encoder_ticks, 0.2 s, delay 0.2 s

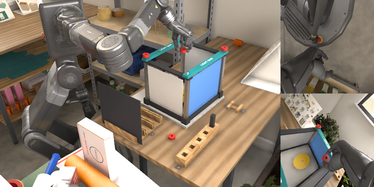R joints 91 77 -73 122 63 -92 70, 425 -377 1103, 1 1 -100, 88 -48 1, 12, tips 15 27 124, 15 64 125, 6 45 63, -10 43 56, -22 42 51. L joints -2 15 -70 30 -25 -22 3, 55 309 388, 14 72 -68, -8 69 72, 27, tips 15 -17 124, 15 -76 126, 7 -44 74, -10 -40 66, -21 -39 59. Torso joints 336. Base. Camera -68 -1364 1629, 24 79 -56, 95 -32 -5
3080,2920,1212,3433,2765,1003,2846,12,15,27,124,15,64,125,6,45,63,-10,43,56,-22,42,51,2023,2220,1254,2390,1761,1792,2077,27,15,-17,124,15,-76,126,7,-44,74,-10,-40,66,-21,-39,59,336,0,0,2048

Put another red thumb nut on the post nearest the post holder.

3054,3043,1227,3395,2764,1045,2786,0,16,41,121,17,51,121,6,45,63,-10,44,55,-22,42,51,2024,2220,1254,2389,1762,1793,2076,27,15,-17,124,15,-75,126,7,-44,74,-10,-40,65,-21,-39,59,336,0,0,2048
